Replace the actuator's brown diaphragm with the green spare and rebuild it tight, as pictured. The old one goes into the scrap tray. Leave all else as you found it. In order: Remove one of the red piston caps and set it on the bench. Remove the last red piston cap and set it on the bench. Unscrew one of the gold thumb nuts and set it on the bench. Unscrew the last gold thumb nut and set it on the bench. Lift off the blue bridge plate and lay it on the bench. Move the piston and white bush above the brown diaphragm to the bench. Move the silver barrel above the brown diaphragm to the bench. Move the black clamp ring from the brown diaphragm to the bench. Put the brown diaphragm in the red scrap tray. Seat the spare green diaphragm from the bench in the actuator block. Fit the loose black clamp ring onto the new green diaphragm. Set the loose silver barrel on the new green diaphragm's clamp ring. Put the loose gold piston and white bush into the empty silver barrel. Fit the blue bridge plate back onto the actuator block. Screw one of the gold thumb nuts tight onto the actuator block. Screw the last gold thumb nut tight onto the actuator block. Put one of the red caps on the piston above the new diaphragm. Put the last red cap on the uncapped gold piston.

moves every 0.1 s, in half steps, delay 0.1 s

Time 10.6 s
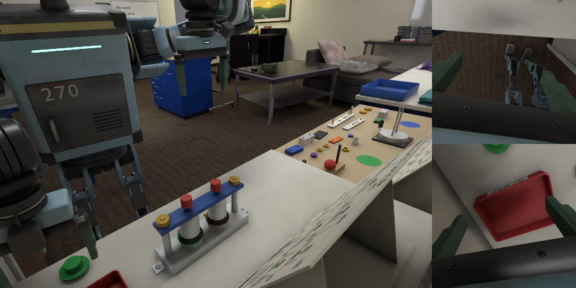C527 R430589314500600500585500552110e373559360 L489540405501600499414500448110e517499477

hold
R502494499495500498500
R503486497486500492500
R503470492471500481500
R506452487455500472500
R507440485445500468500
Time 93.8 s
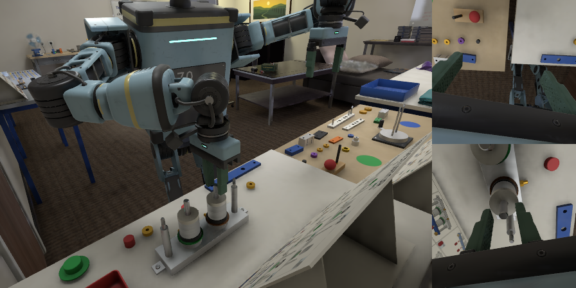C527 R496588362500600500434500575032e419534372 L580540442501600499414500449110e603501515

R500510500
R501504502
hold
R500500500500500500468
hold
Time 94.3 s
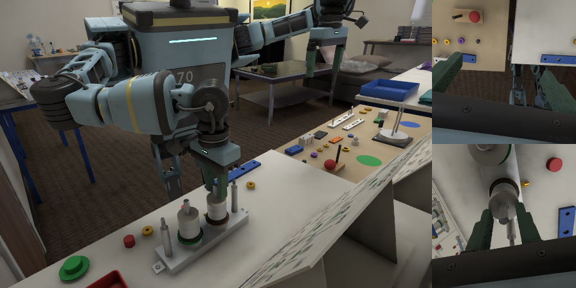C527 R496590362501600500434501575032e419535373 L580540442501600499414500449110e603501515

hold
hold
hold
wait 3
R500484500
R500468500
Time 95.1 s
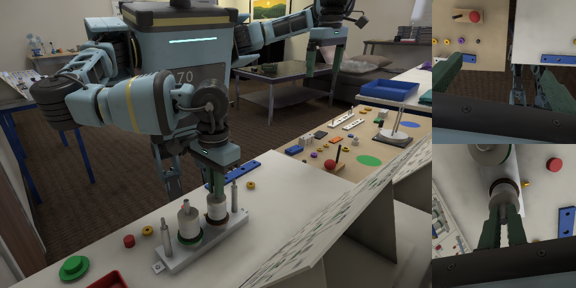C527 R496590362501600500434501575011e418535373 L580540442501600499414500449110e603501515

R500456500
R501450502
R504442511
R508440527e509468496
R514448548
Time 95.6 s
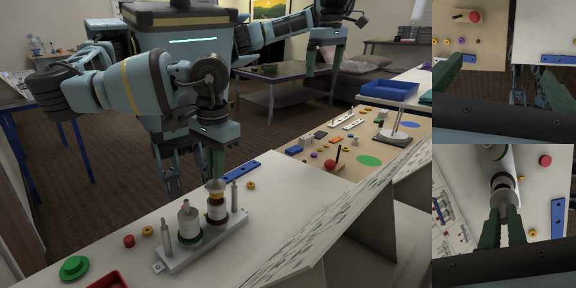C527 R496576364501600500434501575011e419530372 L580540442501600499414500449110e603501515

R519464566
R522494575
R522524575
R521562567
R518590559
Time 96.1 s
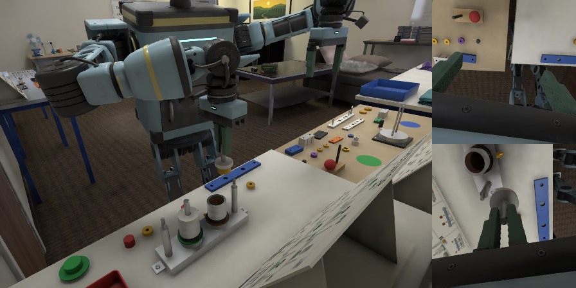C527 R501574382501600499434501575011e424529372 L580540443501600499414500449110e603501515

R516602554
R514596548500502500500e518546514
R508578533e513534512
R504558516
R500540504
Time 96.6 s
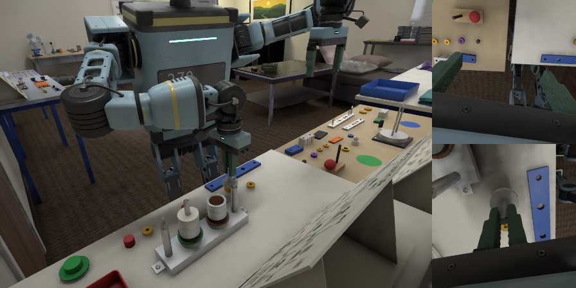C527 R505599394500600499435501576011e429541375 L580540443501600499414500449110e603500515

R500526500
hold
hold
R500504500
hold
R500504500500500500521
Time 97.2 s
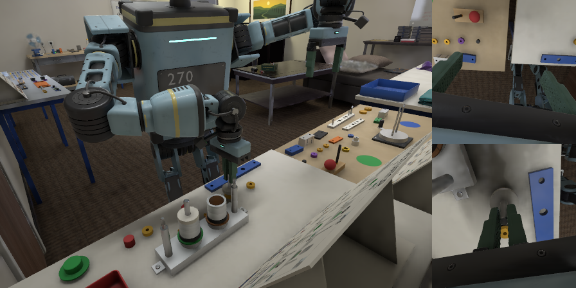C527 R505603394500600499435501576011e429544376 L580540443501600499414500449110e603501515

R500502500
R502498499
hold
hold
hold
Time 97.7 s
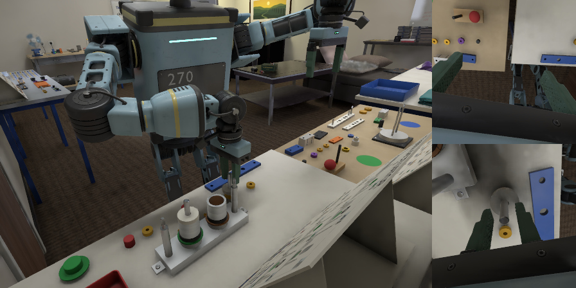C527 R505603394500600500435501576032e429544376 L580540442501600499414500449110e603501515

R500484500
R499466498
R496442489
R491428478503500501534
R487426454
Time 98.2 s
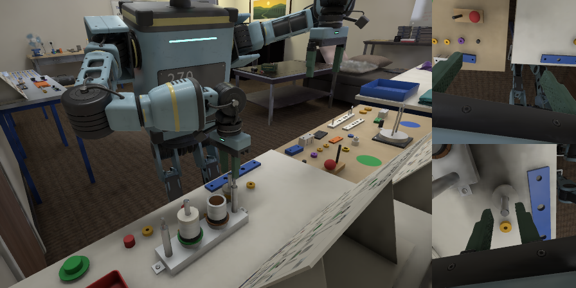C527 R505596393500600499435501576032e429541375 L580540442501600499414500449110e603501515

R481440434500500500500
R476466419
R473492412
R474520414
R478536425e480504497
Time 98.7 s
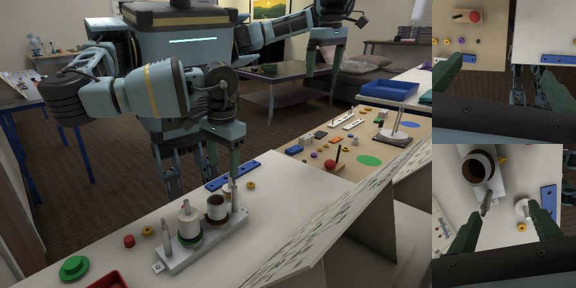C527 R499584375500600500435500576066e422534373 L580540442501600499414500449110e603501515

R484538446
R492526467
R496512484
hold
hold
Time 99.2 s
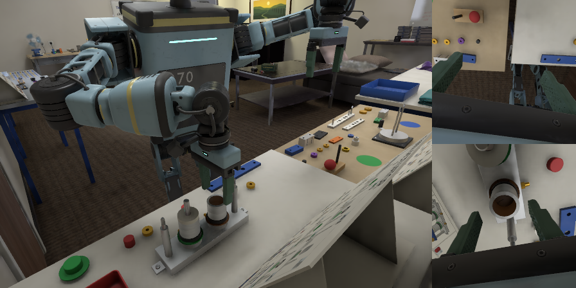C527 R496591362500600500435500576066e419535372 L580540442501600499414500449110e603501515

hold
R500510500
R498522501
R498536501
R500540500
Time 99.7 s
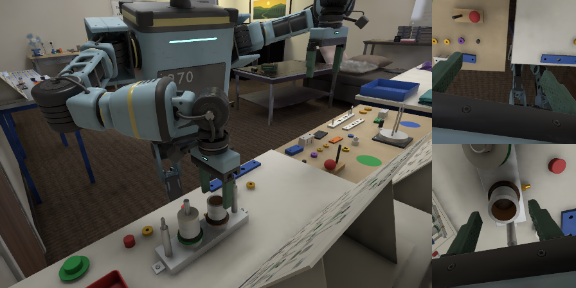C527 R495594362500600500435500576066e418537373 L580540442501600499414500449110e603501515

R500534500
R500522500
R500512500
hold
hold
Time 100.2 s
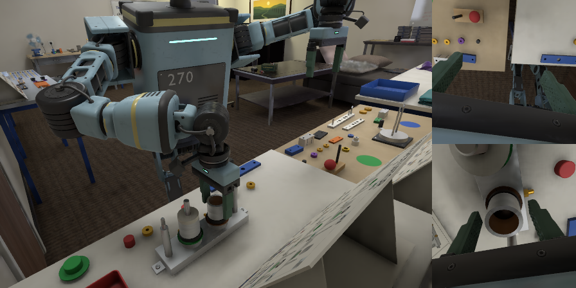C527 R495601362500600500435500576066e419540374 L580540442501600499414500449110e603501515

R500500500500500500460
R500500500500500500460
R500500500500500500460
R500500500500500500460
R500500500500500500490
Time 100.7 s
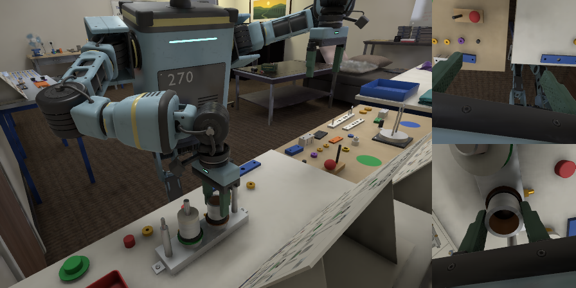C527 R495601362500600500435500576045e419540374 L580540442501600499414500449110e603501515

R500500500500500500490
R500500500500500500490
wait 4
R500484500
R498470501
R486470503
R467482508
R437494515
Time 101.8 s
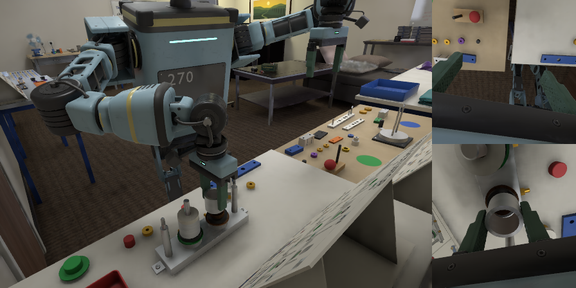C527 R493596363500600500435500576045e417538373 L580540443501600499414500449110e603501515

R410504522
R402520523e404498511
R408534522
R420546520
R432552517
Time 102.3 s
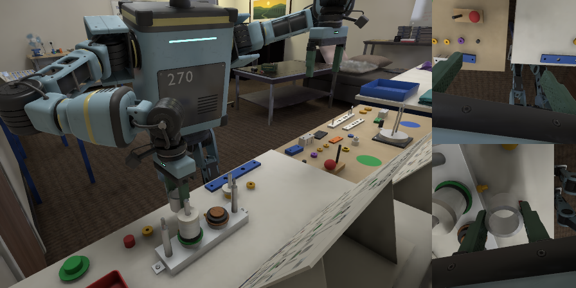C527 R470601368501600500435501576045e395538375 L580540443501600499414500449110e603501515

R457548510
R480542503
R494534500
R498526501
hold
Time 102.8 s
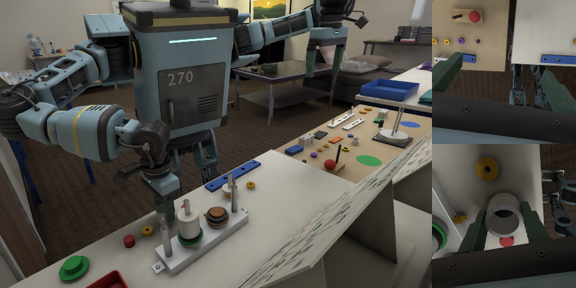C527 R462613370500600500435500576045e386542379 L580540442501600499414500449110e603501515

R500504500
hold
hold
R500502500500500500521
R500500500
hold
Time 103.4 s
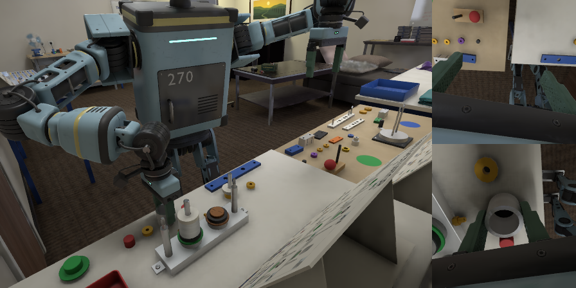C527 R462613370500600500435500576049e386543379 L580540443501600499414500449110e603501515

hold
hold
hold
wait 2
R500486500
R502468499
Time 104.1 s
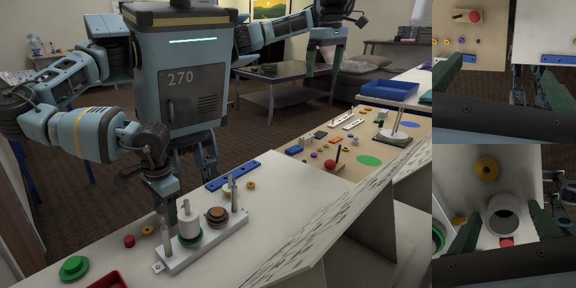C527 R462613370500600500435500576066e386543379 L580540442501600499414500449110e603501515

R510446498
R520428497500500500504
R538422492e531468482
R553426488
R561444485
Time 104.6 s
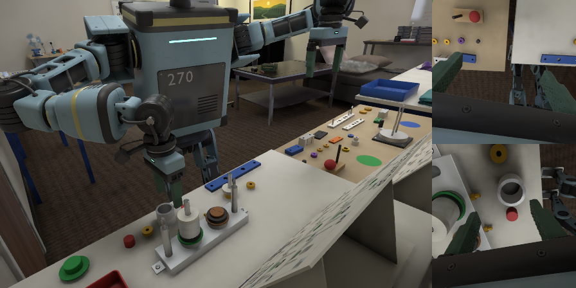C527 R468596369501600500435501576070e389537376 L580540443501600499414500449110e603501515

R561464485
R565496484
R568522483
R571544484
R569550484
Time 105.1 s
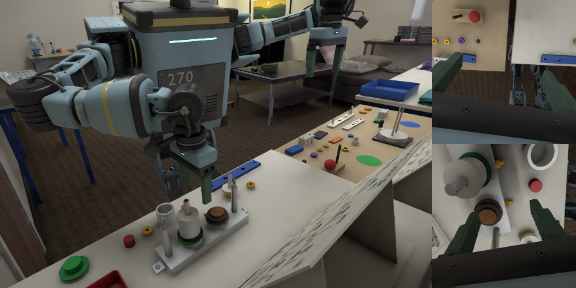C527 R486593364500600500435500576070e407536373 L580540442501600499414500449110e603501515

R551542487
R529528491
R512516498
hold
hold
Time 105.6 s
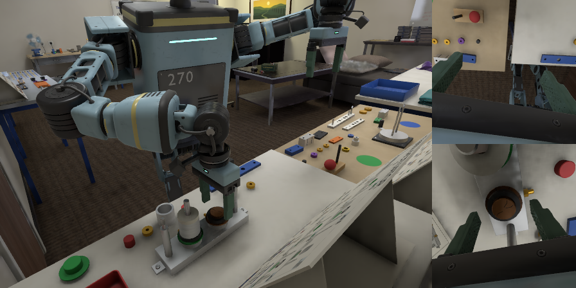C527 R495601362500600500435500576070e419540374 L580540442501600499414500449110e603501515

hold
R500510500
R502522499
R502526499
R500520500
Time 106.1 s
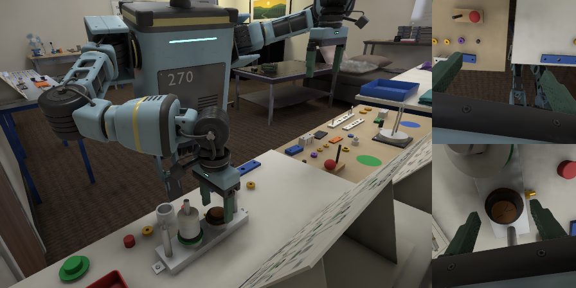C527 R496604362500600500435500576070e419542374 L580540442501600499414500449110e603501515

R500512500
R500504500
hold
R500500500500500500460
R500500500500500500460
R500500500500500500460
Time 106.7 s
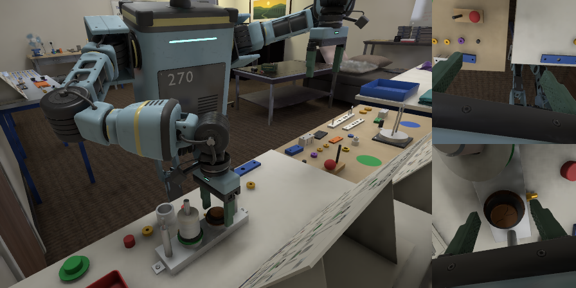C527 R496606362500600500435500576066e419543374 L580540442501600499414500449110e603501515

R500500500500500500460
R500500500500500500490
R500500500500500500490
R500500500500500500490
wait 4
R500484500
R500470500
R500462504e496476495
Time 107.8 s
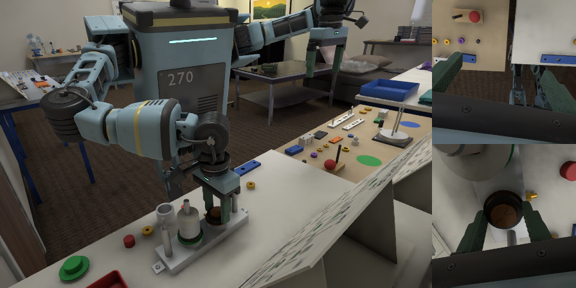C527 R496605362500600500435500576049e419543374 L580540442501600499414500449110e603501515

R495468515
R484480536
R472498560
R466512573
R468522572
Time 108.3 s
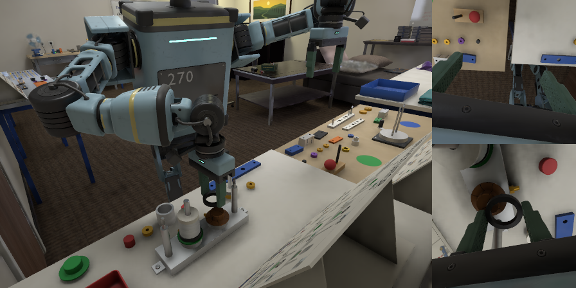C527 R492599370500600500435501576049e415540373 L580541442500600499414500449110e603501515

R471542569
R474560561
R481562539
R491550516e498518505
R497538503
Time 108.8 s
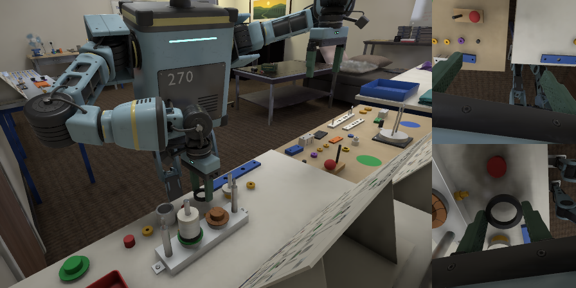C527 R485611386500600500435500576049e408547376 L580540442500600499414500449110e603501515

R500526500
R500512500
hold
hold
hold
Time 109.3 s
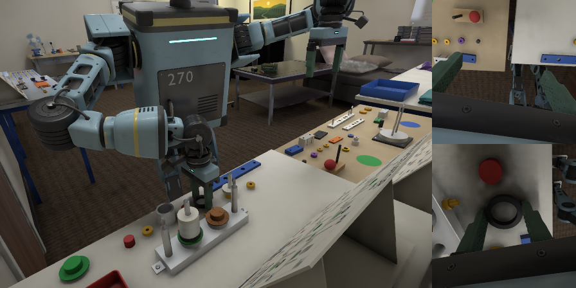C527 R485616387501600500435500576049e408549376 L580540443501600499414500449110e603501515

R500502500500500500521
R500500500
hold
hold
hold
hold
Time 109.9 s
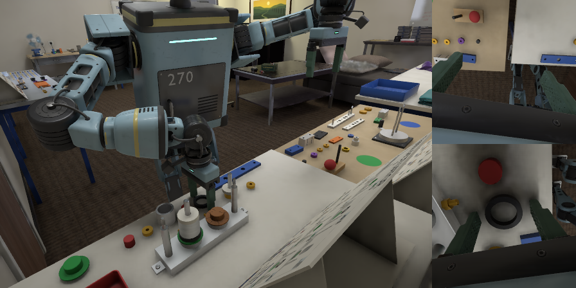C527 R485616387501600500435500576070e408549376 L580540443501600499414500449110e603501515

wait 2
R500482500
R501464497500500500486
R508444482
R515434466
R523442453
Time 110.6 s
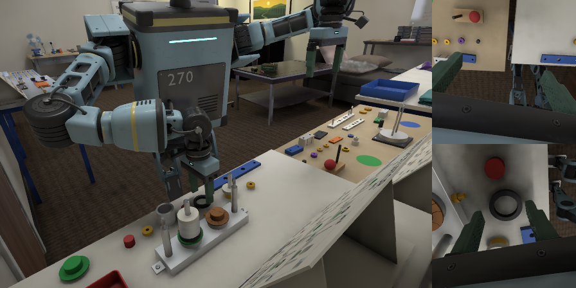C527 R485609385501600500435501576056e408546375 L580540443501600499414500449110e603501515

R525460443
R530480428
R538492419
R531500435
R520500456
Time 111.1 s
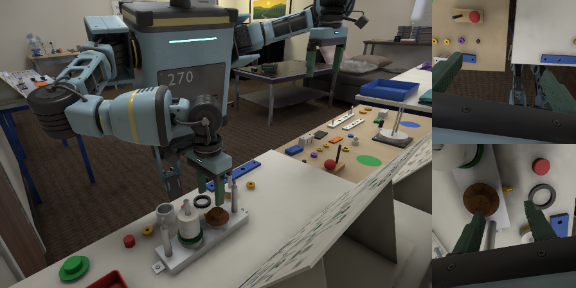C527 R493599368500600500435500576056e416540373 L580540442501600499414500449110e603501515

R509500477
hold
hold
hold
R500518500e503500501
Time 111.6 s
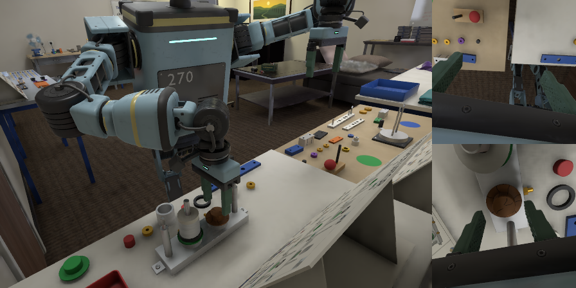C527 R496599362500600500434500576056e419540374 L580540443501600499414500449110e603501515

R500532500
R500532500
R500528500
hold
R501506502
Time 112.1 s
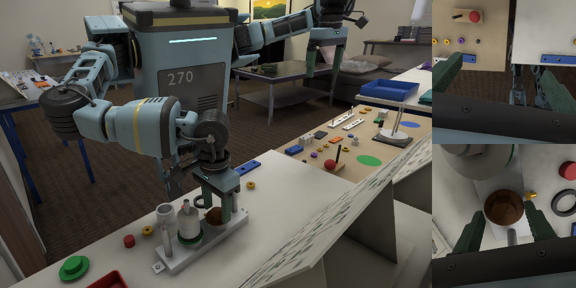C527 R496606362500600500435500576056e419542374 L580540442501600499414500449110e603501515

hold
R500500500501500502466
hold
hold
hold
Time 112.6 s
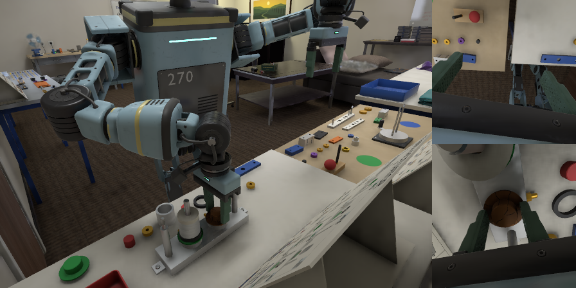C527 R496606362500600500435500576037e420542374 L580540442501600499414500449110e603501515

hold
hold
hold
hold
R500484500500500500492
R500462500
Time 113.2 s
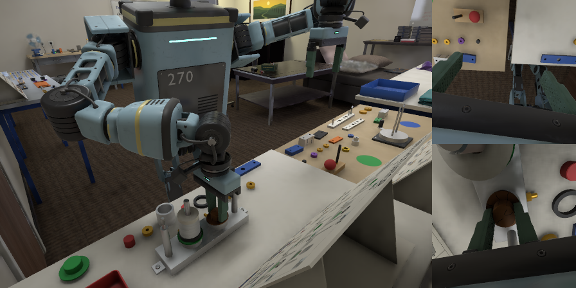C527 R496606362499600500435499576028e420542374 L580540442501600499414500449110e603501515

R500428500
R497404497500498500500
R485402484
R469416469
R450438448500500500500e461462493
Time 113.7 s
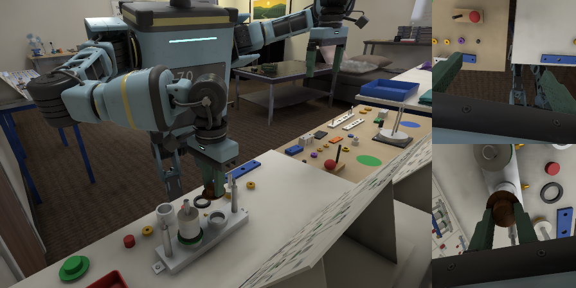C527 R493585360500600500434500575028e418534372 L580540443501600499414500449110e603501515

R435462431e449472496
R423484420e446486499
R415498412e448494503
R415510411e455498504
R417524412e464504505
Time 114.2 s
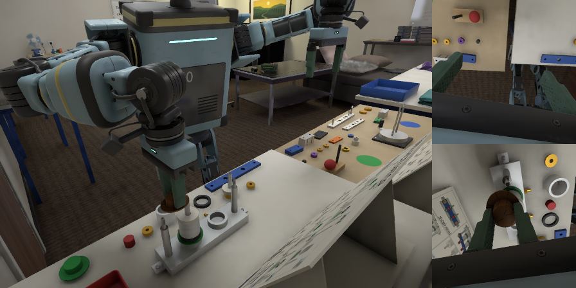C527 R474578339500600500434500575028e405528372 L580540442501600499414500449110e603501515

R421544417498498501500e474512506
R425556422e483518506
R430564428e495520504
R436564434
R453548449
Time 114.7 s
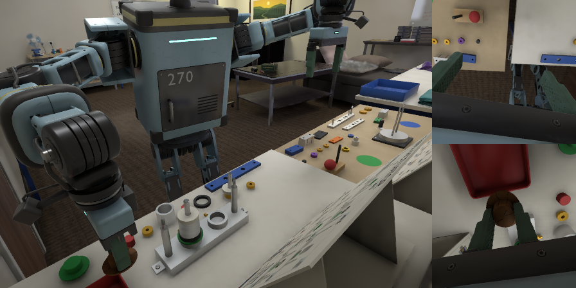C527 R453591318500600500433500574028e399531373 L580540442501600499414500449110e603501515

R471530468
R488514485
hold
hold
hold
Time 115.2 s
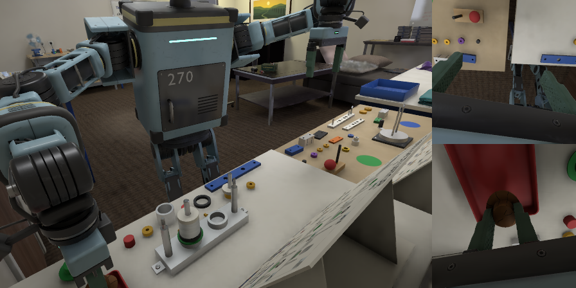C527 R447597312500600499433500574028e401534373 L580540443501600499414500449110e603501515

R498512494
R494524490
R494546490
R496560491
R498554494
